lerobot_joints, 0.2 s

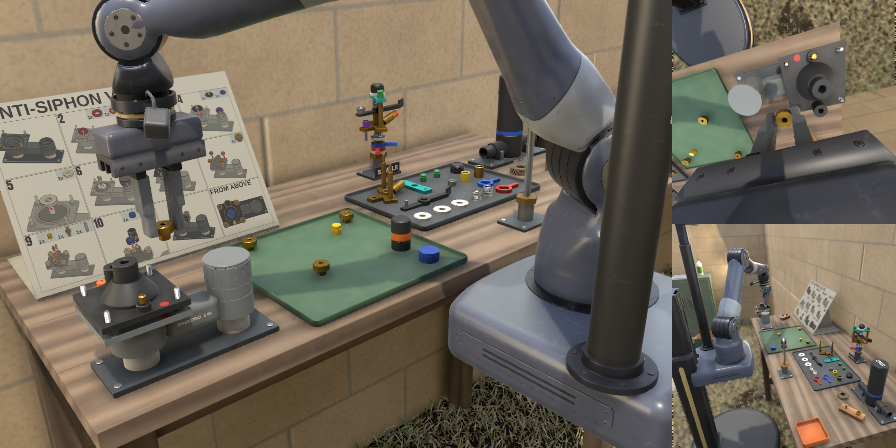R joints -58 41 63 0 76 -124, 349 453 166, 1 -1 -100, -4 100 -1, 23. Torso joints 502. Base. Camera -346 723 443, 74 -56 -37, -62 -79 -4
{"j1.pos": -57.6, "j2.pos": 41.3, "j3.pos": 62.6, "j4.pos": -0.5, "j5.pos": 76.2, "j6.pos": -124.3, "grip.pos": 21, "t1.pos": 501.6, "forward.pos": 0.0, "left.pos": 0.0, "turn_left.pos": 0.0}

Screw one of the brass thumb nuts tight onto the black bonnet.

{"j1.pos": -62.2, "j2.pos": 44.4, "j3.pos": 55.5, "j4.pos": -0.5, "j5.pos": 79.8, "j6.pos": -142.5, "grip.pos": 12, "t1.pos": 501.6, "forward.pos": -0.1, "left.pos": 0.1, "turn_left.pos": 0.0}
